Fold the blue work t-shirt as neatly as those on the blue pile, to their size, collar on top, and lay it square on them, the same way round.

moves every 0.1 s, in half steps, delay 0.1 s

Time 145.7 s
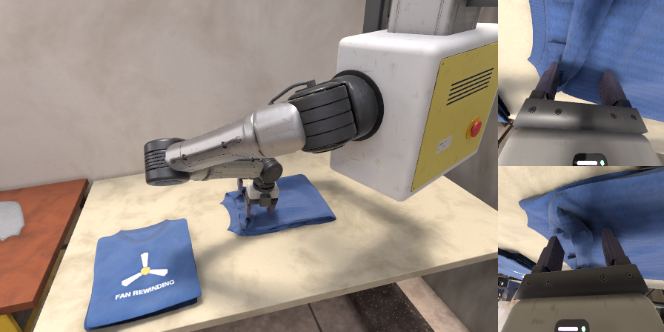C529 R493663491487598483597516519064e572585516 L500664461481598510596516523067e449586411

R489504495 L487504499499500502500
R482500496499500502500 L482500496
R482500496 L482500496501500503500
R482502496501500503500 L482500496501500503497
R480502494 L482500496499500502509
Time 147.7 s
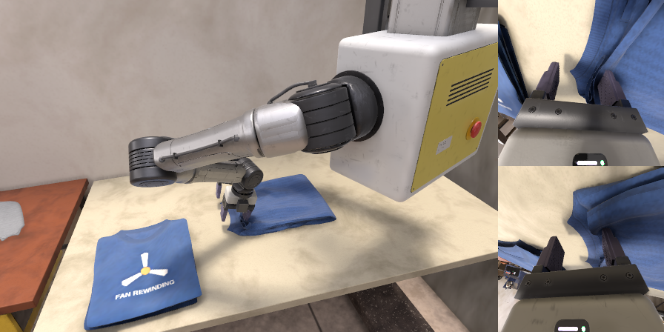C529 R472664486474595481594529517064e560590501 L479664457468595507593529524066e444580402

R487498499 L486498496499498502500
R489492498e490490494 L490492496
R496488500501500498500 L498486496498500499500
R500482507505500496500 L503482495499502494500
R504482509506500494500 L506480494498502492500
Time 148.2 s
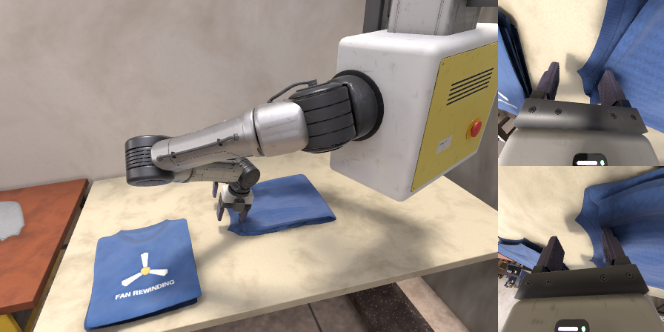C529 R470662487475595482594529517064e558588500 L477662456469595505593529524066e443578401

R503480511507498493500 L505480492496500491500
R504482512508498491500 L509482489497500489500
R507482516509498489500 L515484488497502486500
R513486517510500487500 L520486487498502485500
R521490523511500486500 L529490487496502483500
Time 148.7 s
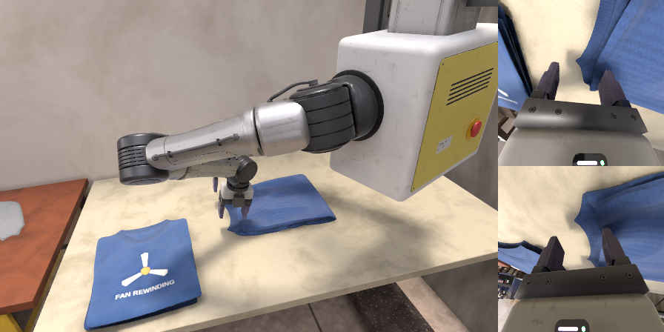C529 R471657490482598488596520520064e556584501 L479658453478598503595520522066e441576397

R531492526510498485500 L539494487496500481500e498496499
R539496529511498483500 L547496489496500481500
R540498530511500483500 L550496491497500482500
R538500526510500485500e507482516 L547500489497500482500
R533502523507500488500 L539502491498500485500
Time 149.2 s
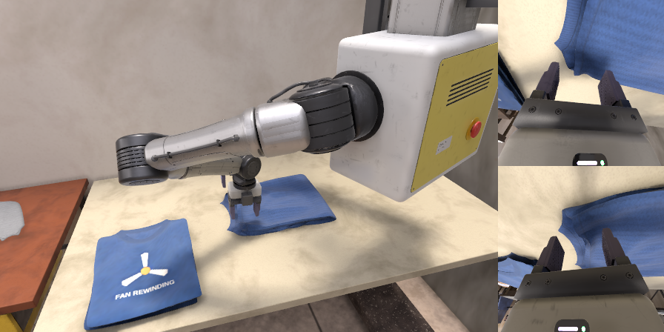C529 R480656497496600497598505521064e557581505 L490656450494600500598506521066e441576397

R519500514504500493500 L524502496499500490500
R507500504502500497500
R500500500
hold
R500500500 L500500500
